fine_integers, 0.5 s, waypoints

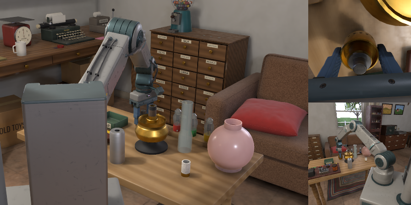R 625 -288 842, 0 1 -100, -59 81 1, 59. Base. Camera -781 -8 1460, 91 -21 -36, -21 -98 3
62461,-28771,84181,-9656,29814,133,5872,0,0,0

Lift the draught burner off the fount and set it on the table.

62352,-28699,82326,-9541,29843,131,8489,3,0,4
